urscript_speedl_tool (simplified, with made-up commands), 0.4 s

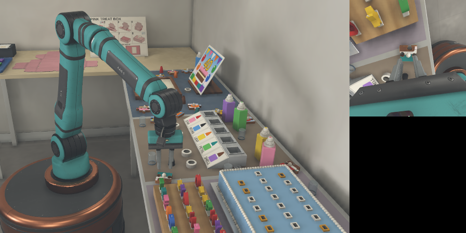R -18 651 1038, 0 100 0, -99 0 -10, 27. Base. Camera 710, 1 41 91, 100 -2 0

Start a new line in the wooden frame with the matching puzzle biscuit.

speedl(in_tool([0.001, 0.001, 0.059, 0.00, 0.00, 0.00]), a=5)
rq_move(192)
set_base([0.000, 0.000, 0.000])
